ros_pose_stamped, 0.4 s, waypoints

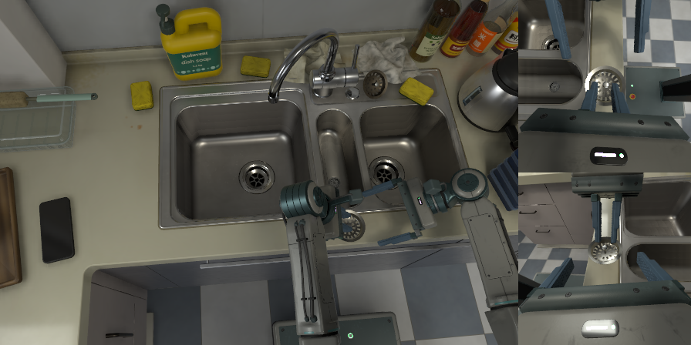R 449 -17 876, -11 86 -50, 99 12 0, 110. L 446 53 868, -4 -58 -82, -100 6 0, 22. Camera 216 277 1798, 37 -3 -93, -8 -100 0
right_pose: {position: {x: 0.4489, y: -0.0170, z: 0.8765}, orientation: {x: -0.573, y: -0.649, z: -0.333, w: 0.375}}
right_gripper: {position: 0.1100}
left_pose: {position: {x: 0.4457, y: 0.0529, z: 0.8684}, orientation: {x: 0.652, y: -0.695, z: 0.208, w: 0.220}}
left_gripper: {position: 0.0222}

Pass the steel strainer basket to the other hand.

right_pose: {position: {x: 0.4488, y: -0.0167, z: 0.8765}, orientation: {x: -0.573, y: -0.649, z: -0.333, w: 0.375}}
left_pose: {position: {x: 0.4711, y: 0.0716, z: 0.9670}, orientation: {x: 0.677, y: -0.644, z: 0.258, w: 0.246}}
left_gripper: {position: 0.0302}
